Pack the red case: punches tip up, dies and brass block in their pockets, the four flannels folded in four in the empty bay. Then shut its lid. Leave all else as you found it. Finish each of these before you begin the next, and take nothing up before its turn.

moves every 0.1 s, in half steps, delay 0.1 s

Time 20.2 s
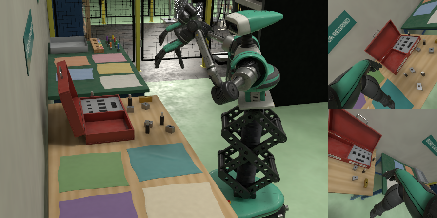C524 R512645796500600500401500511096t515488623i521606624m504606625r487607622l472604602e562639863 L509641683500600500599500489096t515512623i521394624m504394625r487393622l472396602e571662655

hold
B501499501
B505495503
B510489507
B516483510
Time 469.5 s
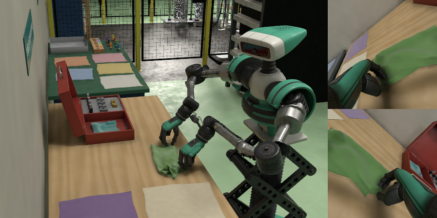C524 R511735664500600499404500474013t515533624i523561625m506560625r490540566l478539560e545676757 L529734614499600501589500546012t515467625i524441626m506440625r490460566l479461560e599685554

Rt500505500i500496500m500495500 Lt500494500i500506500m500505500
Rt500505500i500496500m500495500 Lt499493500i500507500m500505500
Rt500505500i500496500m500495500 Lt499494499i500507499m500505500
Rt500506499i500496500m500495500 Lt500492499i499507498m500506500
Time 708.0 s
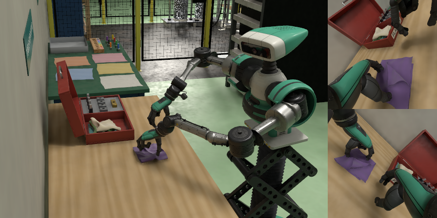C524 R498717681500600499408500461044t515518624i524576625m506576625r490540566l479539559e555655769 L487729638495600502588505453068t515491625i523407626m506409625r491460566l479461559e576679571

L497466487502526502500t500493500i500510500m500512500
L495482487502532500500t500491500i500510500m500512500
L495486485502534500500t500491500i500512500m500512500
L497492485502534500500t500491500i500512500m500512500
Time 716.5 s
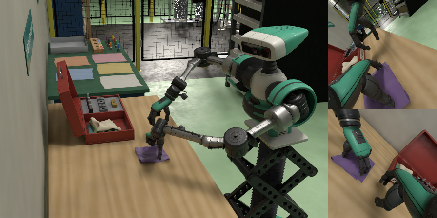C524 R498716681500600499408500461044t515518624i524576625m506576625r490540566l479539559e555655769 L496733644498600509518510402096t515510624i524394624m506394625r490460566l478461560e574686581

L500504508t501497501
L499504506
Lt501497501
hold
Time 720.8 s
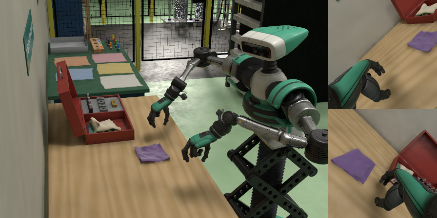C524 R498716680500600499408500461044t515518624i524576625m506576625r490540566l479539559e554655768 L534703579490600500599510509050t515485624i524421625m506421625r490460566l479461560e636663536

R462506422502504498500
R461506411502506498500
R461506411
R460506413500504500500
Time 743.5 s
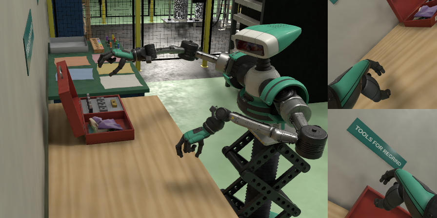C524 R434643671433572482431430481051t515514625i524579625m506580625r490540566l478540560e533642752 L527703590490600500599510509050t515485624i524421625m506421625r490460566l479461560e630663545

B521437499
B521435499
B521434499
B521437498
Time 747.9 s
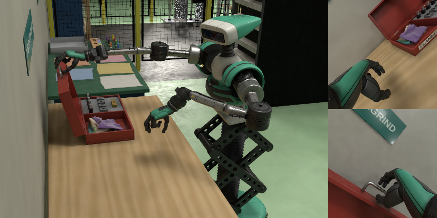C524 R372658712433572481431431481028t515526624i524568626m506568625r490540566l479539559e494648770 L494703639490600500599510508050t515485624i524421625m506421625r490460566l479461560e596663595

hold
hold
Rt500504500i500495500m500497500
Rt500506500i500493500m500495500
Ri500493499
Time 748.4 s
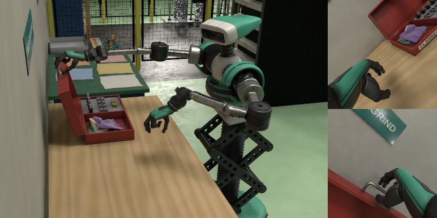C524 R372658712433572481431431481024t515527624i524566626m506567625r490540566l479539559e494648769 L494703639490600500599510508050t515485624i524421625m506421625r490460566l479461560e596663595

Rt500505500i500493499m500495500
Rt500504500i500494500m500495500
Rt500504500m500495500
Rt500504500i499500500m500495500
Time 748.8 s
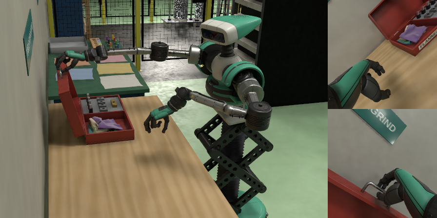C524 R372658712433572481431431481011t515533624i524559626m506560625r490540566l479539559e494648769 L494703639490600500599510508050t515485624i524421625m506421625r490460566l479461560e596663595

Rt500505500m500495500
Rt500505500m500499500
Rt500505498i499495499m500497498
Rt501515494i499490497m499492495r500500498l500500498
Rt503525489i498485495m499486493r500500497
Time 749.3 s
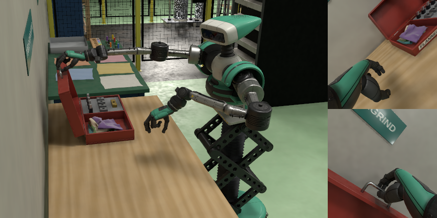C524 R372658712433572481431431481007t515537625i523558626m507558626r490540566l479539559e494648769 L494703639490600500599510508050t515485624i524421625m506421625r490460566l479461560e596663595

Rt503526488i497485494m499486493l501500497
Rt503526488r500500497
Rr500500497l501501498
Rl500500498
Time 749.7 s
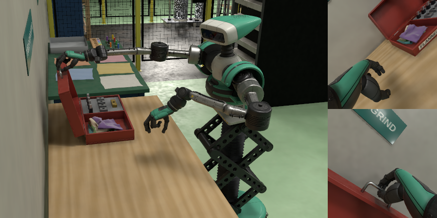C524 R372658712433572481431431481004t515538624i523557625m507557625r490540563l479539557e494648769 L494703639490600500599510508050t515485624i524421625m506421625r490460566l479461560e596663595

Rr500500497l500500498
hold
R505496503i498485494r500501497l500501498
R513494505
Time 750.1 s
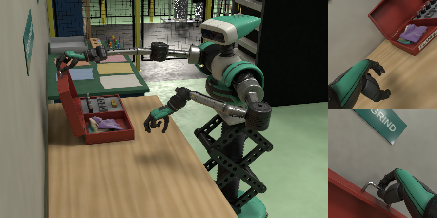C524 R372658712433572481431431481004t515538624i523557625m507557625r490540560l479540554e494648769 L494703639490600500599510508050t515485624i524421625m506421625r490460566l479461560e596663595

R521492507
R531488509500500502500r499501498l500501498
R537486510
R539486511
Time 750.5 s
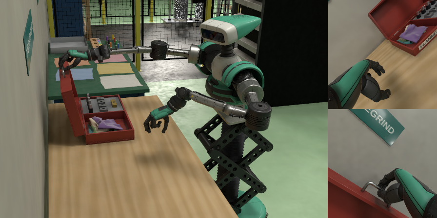C524 R376657713433571481431430481004t515538624i523557625m507557625r490542557l478541552e494648776 L494703639490600500599510508050t515485624i524421625m506421625r490460566l479461560e596663595

R539488511500500500500r500501499
R539490511
R539490511
R539490511500500500500
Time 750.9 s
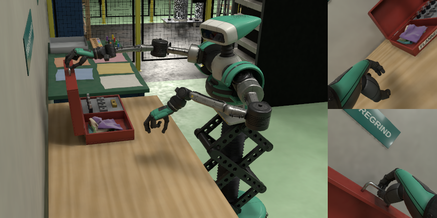C524 R383655715432571481431430481004t515538624i523556625m507557625r490542556l478541551e495648787 L494703638490600500599510508050t515485624i524421625m506421625r490460566l479461560e596663595

R539492509
R539492509
R539494511
R541494511
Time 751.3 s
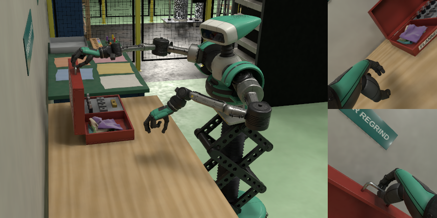C524 R391654717432571482432430481004t515537624i523556625m507556624r490542556l478541551e497648794 L494703639490600500599510508050t515485624i524421625m506421625r490460566l479461560e596663595

R541496511500500500500
R541494511
R539496509
R539496509
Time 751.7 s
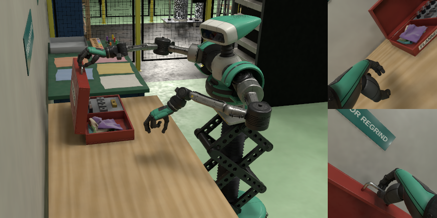C524 R397654719432571482432429481004t515537624i523555625m507555624r490542556l478541551e499649801 L494703639490600500599510508050t515485624i524421625m506421625r490460566l479461560e596663595

R541498509
R541498509500500502500
R539498509
R535498508
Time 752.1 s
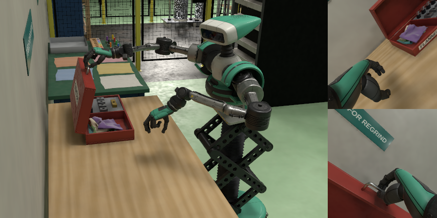C524 R405655721431570481432429482004t515536624i523554625m507555624r490542556l478541551e501651807 L494704639490600500599510508050t515485624i524421625m506421625r490460566l479461560e596663595

R527496506
R521496505
R516494504
hold
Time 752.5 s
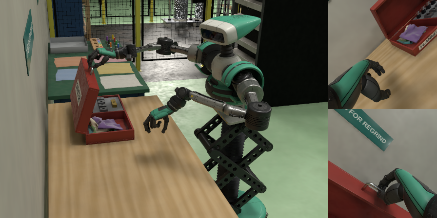C524 R409656722431570481432429482004t515536625i522554625m507554624r490542556l478541551e503652810 L494704639490600500599510508050t515485624i524421625m506421625r490460566l479461560e596663595

R508492502
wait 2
R508492502
R514494503500500502500
R521496505
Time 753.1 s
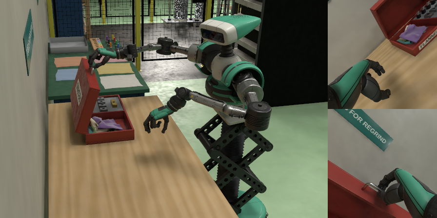C524 R410656723431570481432429481004t515535625i522554625m507554624r490542556l478541551e503652811 L494704639491600500599509508050t515485624i524421625m506421625r490460566l479461560e596663595

R533500508
R541504509500498502500
R545506510
R545508510500500502500
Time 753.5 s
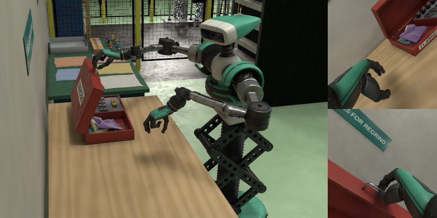C524 R416658724430569481433428481004t515535625i522553624m507554623r490542556l478541551e505653814 L494704639491600500599509508050t515485624i524421625m506421625r490460566l479461560e596663595

R545508510
R545508510500500502500
R545510510
R545510510
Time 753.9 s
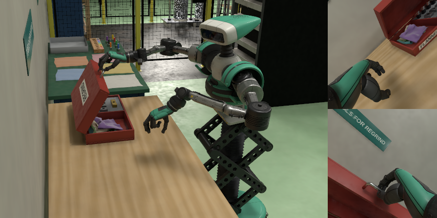C524 R423662726429568481434427482003t515535625i522553624m507554623r490542556l478541551e508655819 L494704639491600500599509508050t515485624i524421625m506421625r490460566l479461560e596663595

R543512510500500502500
R543512510
R543514510
R543514510500500502500
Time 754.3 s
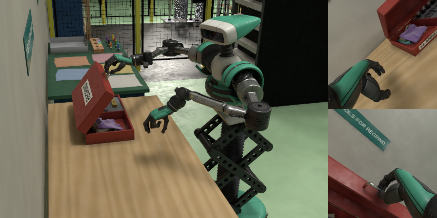C524 R430666728429567480435426482003t515535625i522553624m507554623r490542556l478541551e511657823 L494704639491600500599509508050t515485624i524421625m506421625r490460566l479461560e596663595

R543516510
R543518508
R541518509500500502500
R541520507
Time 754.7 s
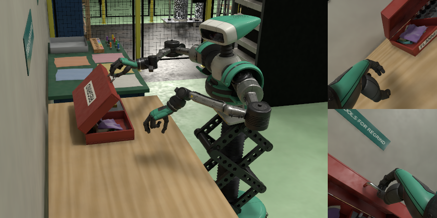C524 R436671730428566480436425482003t515535625i522553624m507554623r490542556l478541551e514659826 L494704639491600500599509508050t515485624i524421625m506421625r490460566l479461560e596663595

R539520507500500502500
R537520507500500502500
R528510504
R518500502
